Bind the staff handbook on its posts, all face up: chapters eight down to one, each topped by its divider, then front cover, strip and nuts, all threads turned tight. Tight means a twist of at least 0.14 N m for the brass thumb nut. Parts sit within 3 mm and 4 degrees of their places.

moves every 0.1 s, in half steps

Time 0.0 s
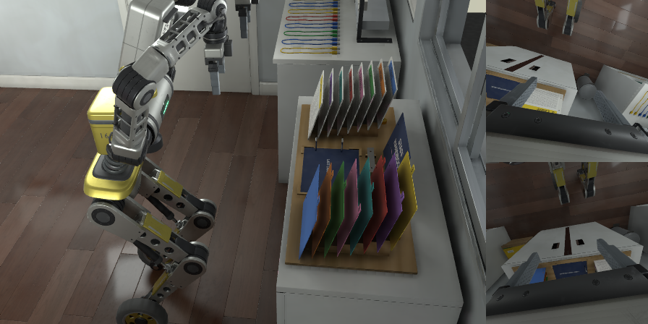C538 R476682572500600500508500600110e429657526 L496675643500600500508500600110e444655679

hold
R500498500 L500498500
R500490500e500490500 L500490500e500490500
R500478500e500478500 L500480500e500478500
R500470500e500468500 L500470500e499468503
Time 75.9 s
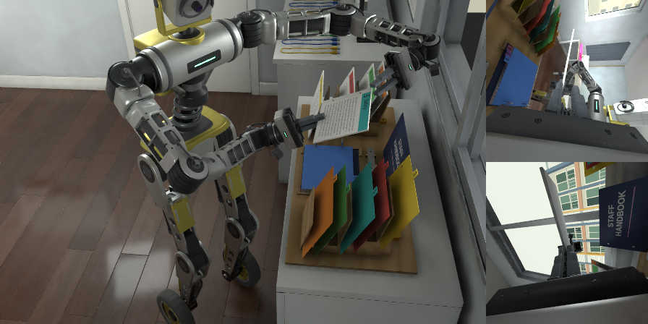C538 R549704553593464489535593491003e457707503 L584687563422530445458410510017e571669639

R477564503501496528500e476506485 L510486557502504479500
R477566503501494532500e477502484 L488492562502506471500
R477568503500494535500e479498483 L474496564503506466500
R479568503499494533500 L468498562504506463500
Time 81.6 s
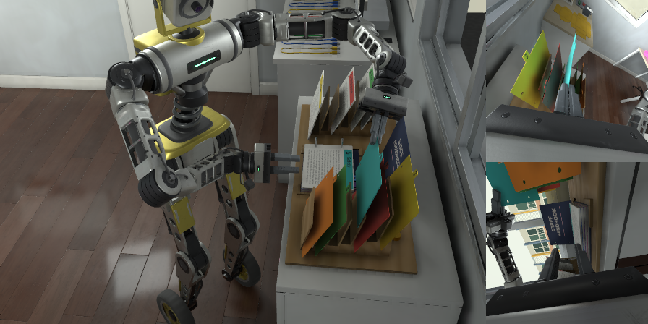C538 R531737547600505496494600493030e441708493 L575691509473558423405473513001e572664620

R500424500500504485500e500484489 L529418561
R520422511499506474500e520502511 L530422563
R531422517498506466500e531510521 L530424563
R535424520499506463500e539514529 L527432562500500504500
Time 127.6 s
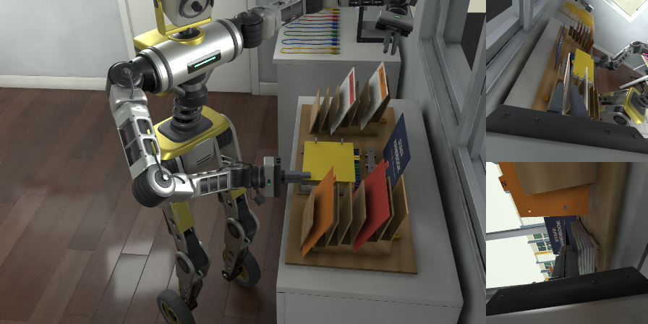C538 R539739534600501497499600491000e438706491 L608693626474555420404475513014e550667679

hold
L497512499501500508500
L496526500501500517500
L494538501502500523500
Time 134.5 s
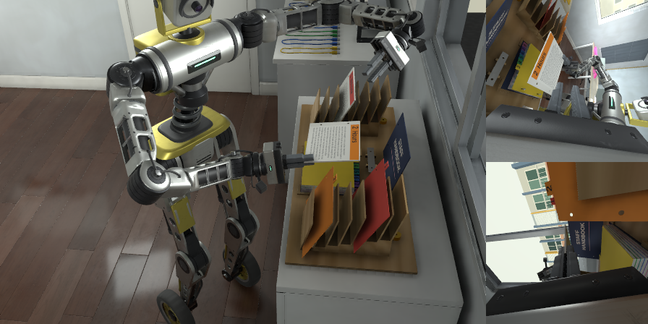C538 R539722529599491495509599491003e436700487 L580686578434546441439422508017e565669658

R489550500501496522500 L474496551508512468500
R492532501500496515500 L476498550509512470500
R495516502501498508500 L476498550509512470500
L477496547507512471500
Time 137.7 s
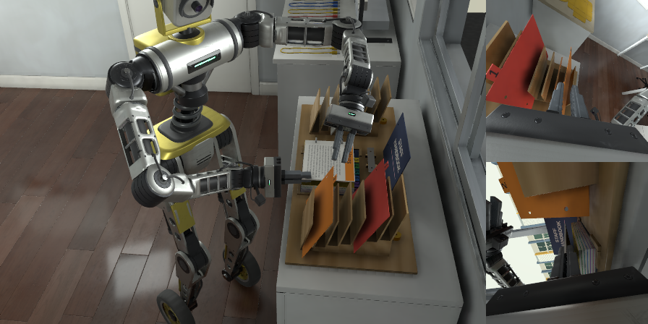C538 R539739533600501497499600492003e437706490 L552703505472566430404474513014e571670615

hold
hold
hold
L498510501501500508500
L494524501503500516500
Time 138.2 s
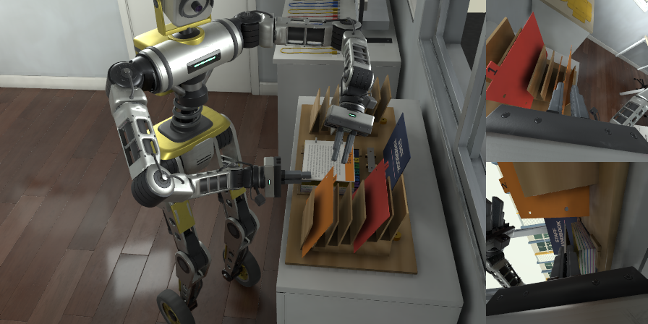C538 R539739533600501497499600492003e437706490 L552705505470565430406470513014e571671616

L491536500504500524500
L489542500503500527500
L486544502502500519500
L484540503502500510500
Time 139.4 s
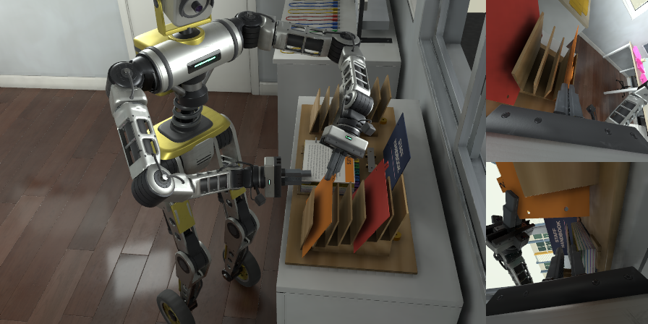C538 R539739533600501497499600491013e437706490 L547720506459561432412454512001e570681615

hold
R498500496 L498494501
R495500478 L501474502499500492500e504478505
R487496462500500500517 L507450506497500484500e508456508
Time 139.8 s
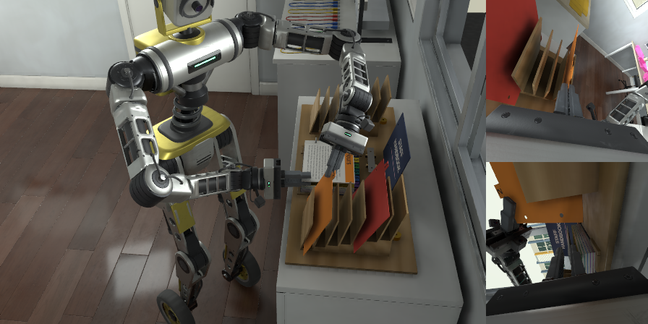C538 R538739530600501497499600491013e436705490 L547716506462562431410459512001e570679616

R474482461 L514426511497500477500
R466464471499500498500 L518412521497500473500
R469444490500502491500 L522410536498500481500
R482428504501504482500e485486491 L527414551499502492500
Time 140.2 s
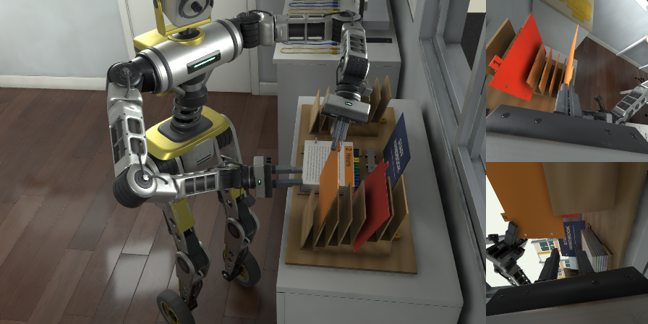C538 R531729525600496496503600492030e428700485 L551697512472566430404473513001e572667621

R500422511499506472500e507498501 L531418561
R515422513500508465500e522512510 L530422563
R519424513502508464500 L530426563
R516428512502506464500 L529432561502500504500
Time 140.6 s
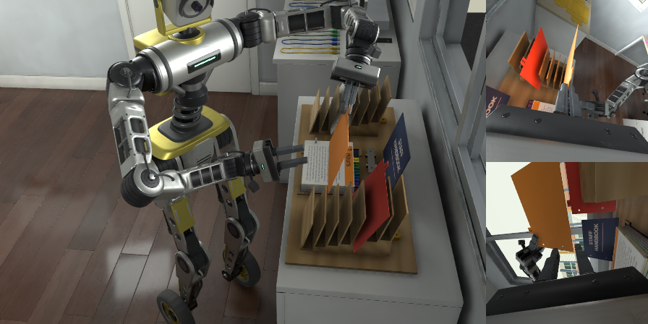C538 R534712528595471491528596491030e432702487 L558680527472566430404474514001e571662633

R513442510500506471500 L527454556503502512500
R509460505500504480500 L528480549503502521500
R503480503 L528504544504502529500
L527518541506504534500
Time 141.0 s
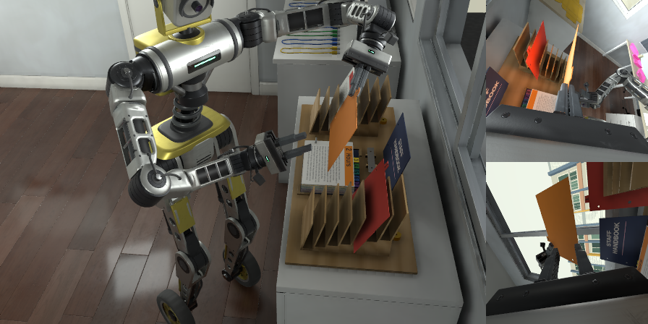C538 R536704529591460489539592490030e436704489 L564677538459562433411457514001e570663641

R500500500 L525524537507504536500
L527524536507504536500
L528524538507504536500
L529524540507504536500
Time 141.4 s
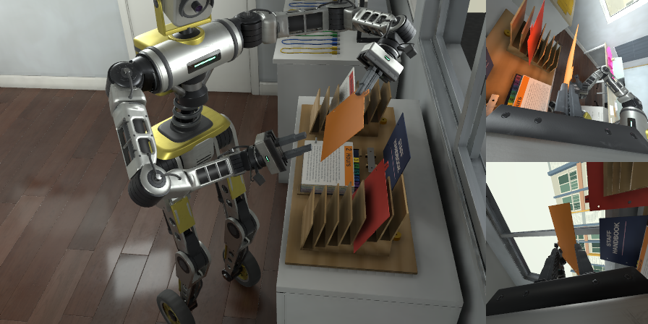C538 R536704529591460489539592490030e435704489 L570682546441551437427433514001e570668643

L527522541507504536500
L526522539507504536500
L527522536507504536500
L527520536506504534500
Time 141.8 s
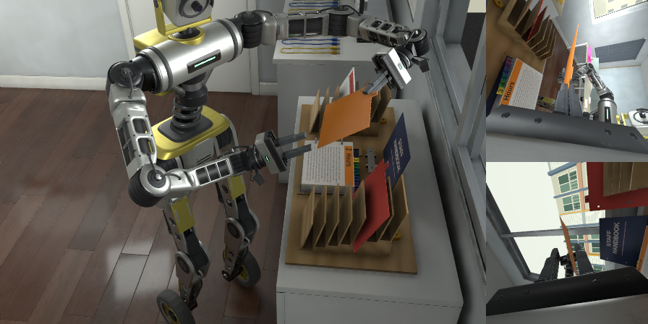C538 R536704529591460489539592490030e435704489 L577686555427535442449415511001e570672642

L522516530506504528500
L515512520504504520500
L507506510502502510500
hold
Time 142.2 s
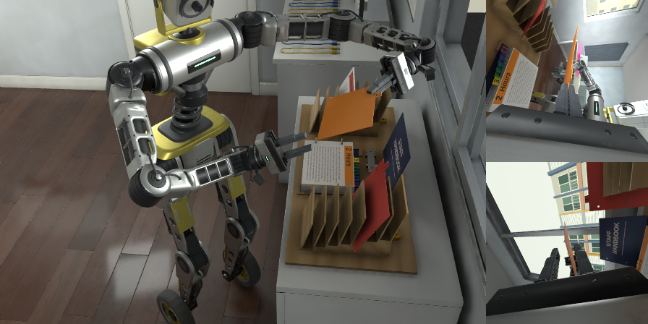C538 R536704529591460489539592490030e435704489 L579689559422527444461409510001e571675640

hold
hold
R513494499
R527488497e523492503
R540482496e530488504
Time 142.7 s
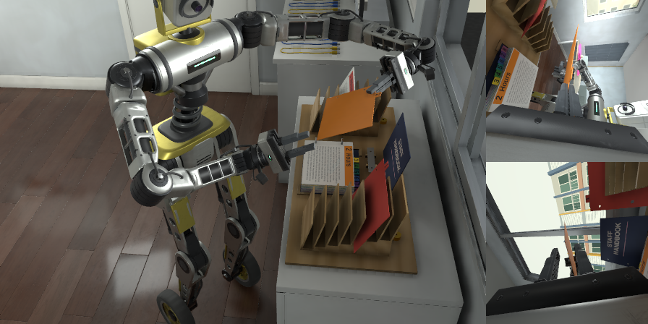C538 R539703529591460489539592490030e438703489 L579689559422528444461409510001e570675640

R543480494e531488506
R535484495e527492506
R524488496e519494505 Le500494500
R514492496
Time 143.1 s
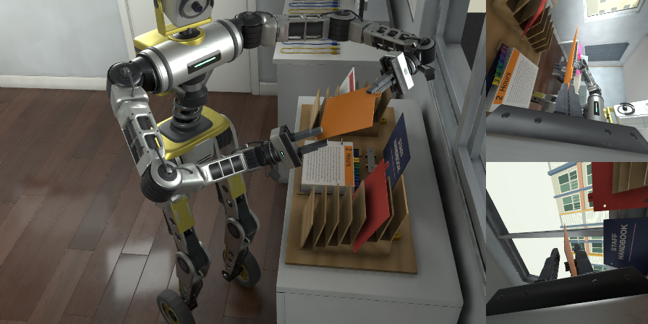C538 R547700528591460489539592490030e443701490 L579689559422528444461409510001e571674640

hold
hold
R501502502499500498470
hold
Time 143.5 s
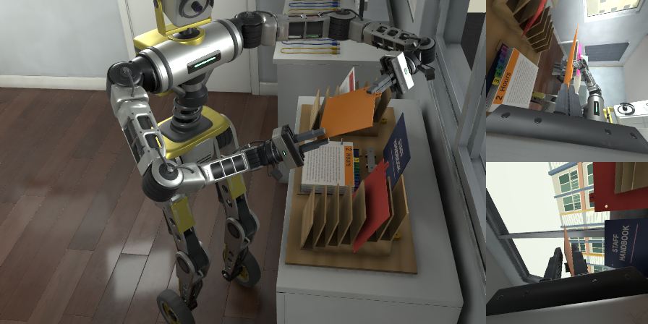C538 R547699528591459489540591490004e444701490 L579689559422528444460409510001e571674640

R500500500
hold
L500500500500500500516
L500500500
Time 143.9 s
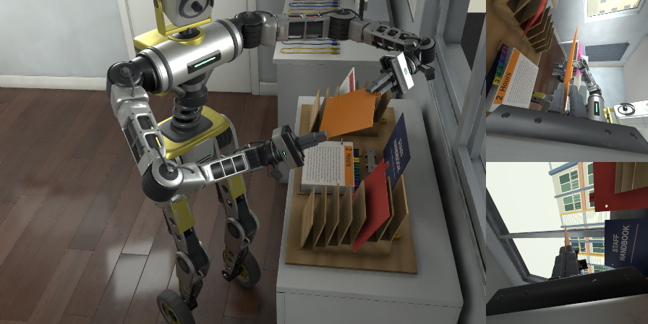C538 R547699528591459489540591490000e444701490 L579689559422528444460409510017e571674640

hold
hold
R498502501 L503498501
R486512504501500502500 L517494514
R476526506501500506500 L530488528501500497500
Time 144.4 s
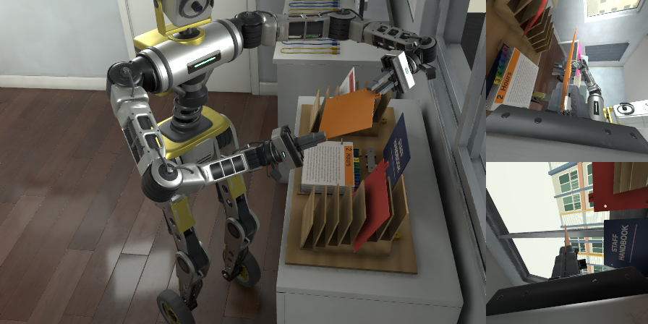C538 R546700528591460489539592490000e443702490 L581688560422528444460409510017e571673639

R478542505500498515500 L524488544501502488500
R481558502499496527500 L510488557502504479500
R484566503499494531500e478488486 L491492563502506471500
R484568503499492531500e484486488 L474496564504506465500
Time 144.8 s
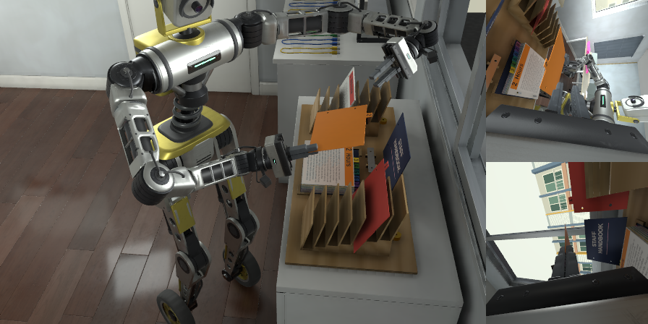C538 R542710529596474491525596491000e438702488 L584686570425537446450414510017e569670647

R486566502500494530500e484490489 L467498563505506463500
R486562502500494529500e488492492 L468498562504506463500
R487548501499496522500e490492493 L470498561504506463500
R492534501500496515500 L470498561504508465500
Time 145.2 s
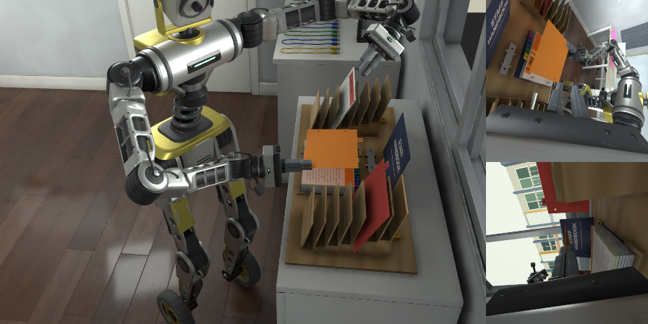C538 R538726529600497496502600491000e435700486 L576685585438561451426433510017e562667664

R496516502500498509500 L476496550503506472500
L484498533503504481500
L494500516502502490500
hold
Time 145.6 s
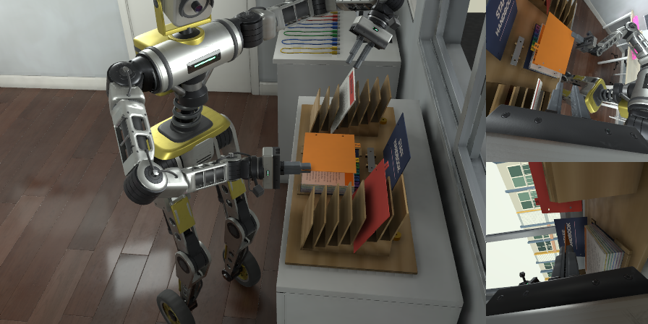C538 R538728530600501497498600490000e434699486 L572685593447571454417446511017e557666671

L500498500
R500500500
hold
hold
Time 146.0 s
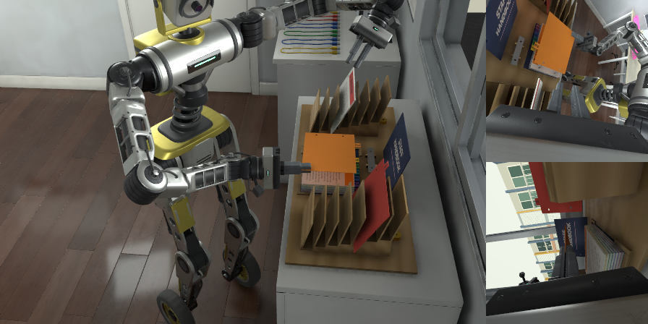C538 R538728530600501497499600490000e434699486 L572684594447571454417446511017e557666671

R502510514 L505508517494498496497
R502520525 L513516538490496491500
R503524521 L520524561486494489500
R501524508 L526530574482494484500
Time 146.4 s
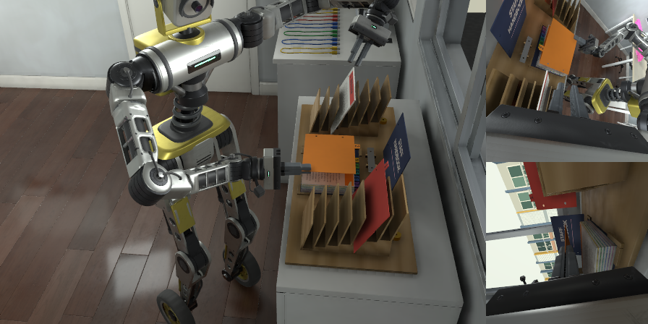C538 R539732533600501496499600490000e436702488 L576689603454571446413453513014e551666678

R499524503 L528532579479492483500
R498522501 L527532582479492483500e440504548
R500522500 L527532582481492482500e445508539
R500520500 L528530577481492482500e451508533
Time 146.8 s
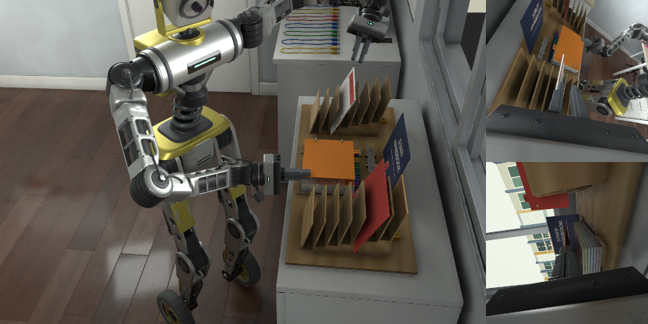C538 R538737533600501497499600490000e436706490 L582696621467566433406467514014e537667689

R500512500 L522524560485494487500e466506522
L513516540491496491500
L506508519495500493500
L502502505
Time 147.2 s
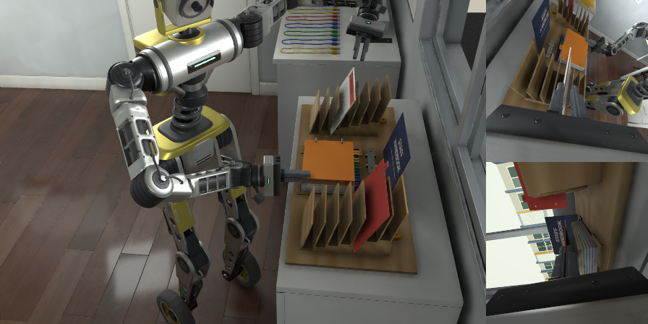C538 R538738533600501497499600491000e436706490 L585699629473563428404475514014e532668692

L500500500500500500500
L500500500
L500502500501500502500
L498512501501500508500
L496524500503500516500
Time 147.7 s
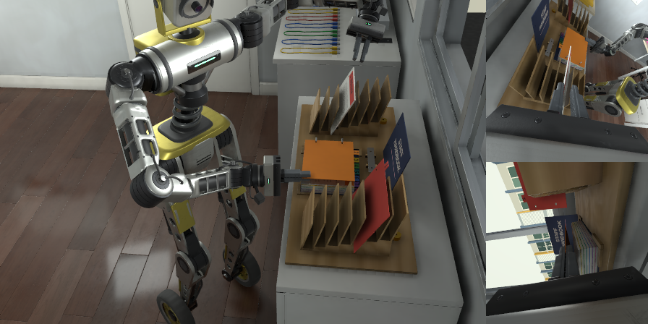C538 R538738533600501497499600491000e436706490 L584701629470563428405470513014e532668692

L493538499503500523500
L490546502504500524500
L486544502503500516500
L484538503501500508500
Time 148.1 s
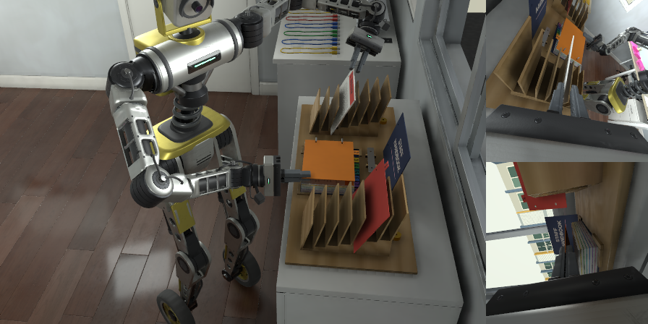C538 R538738533600501497499600491000e436706490 L582710629461559429411457513014e535667690

L484534503
L486532502
L492518501
hold
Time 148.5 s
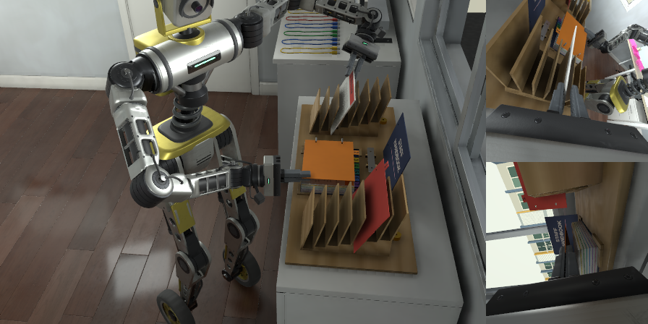C538 R538738533600501497499600491000e436706490 L579715630461559430411456513014e534667691

L500500500
R500500500500500500513 L500500500500500500486
hold
hold
hold
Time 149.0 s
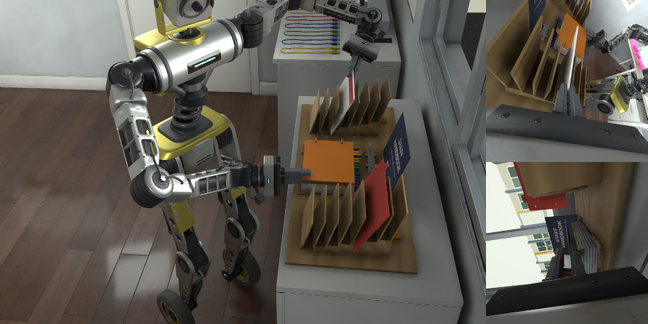C538 R538738533600501497499600491014e436706490 L580715630461559429411456512003e534667691

R497500488 L501488497499500498500
R493500468e487482486 L505466496498500490500
R481490458500500500517 L506438489498500481500e481506511
R469472464 L509416481496500476500
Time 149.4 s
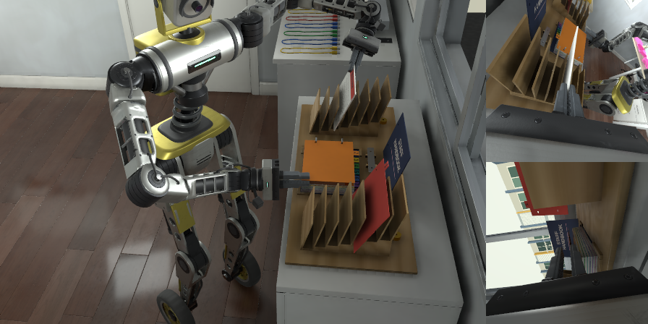C538 R537738529600501497499600491014e433703487 L580710629465561429409461513003e532667692

R467456480500502496500 L511410467496500480500
R477436497501502487500 L510416449497500488500
R494424507501504478500e497494497 L510424434
R511422510500506470500e518506507 L509426426
